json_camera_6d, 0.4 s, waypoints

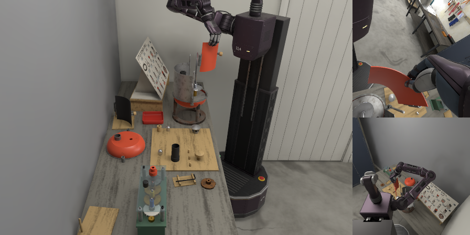R 188 -377 1553, -9 78 62, 69 50 -52, 0, tips 12 35 104, 18 45 105, 3 45 105, -11 40 101, -24 42 92. Base. Camera 983, 3 -85 -52
{"arm": {"position": [0.188, -0.377, 1.553], "rotation": [0.715, -0.384, 0.584, 0.693, 0.500, -0.520], "gripper": 0.000, "thumb": [0.012, 0.035, 0.104], "index": [0.018, 0.045, 0.105], "middle": [0.003, 0.045, 0.105], "ring": [-0.011, 0.040, 0.101], "little": [-0.024, 0.042, 0.092]}, "base": [0.000, 0.000, 0.000]}

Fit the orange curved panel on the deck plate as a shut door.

{"arm": {"position": [0.162, -0.373, 1.567], "rotation": [0.654, -0.417, 0.631, 0.750, 0.466, -0.469], "gripper": 0.000, "thumb": [0.009, 0.063, 0.088], "index": [0.016, 0.025, 0.095], "middle": [0.004, 0.038, 0.102], "ring": [-0.010, 0.037, 0.099], "little": [-0.023, 0.042, 0.092]}, "base": [0.000, 0.000, 0.000]}
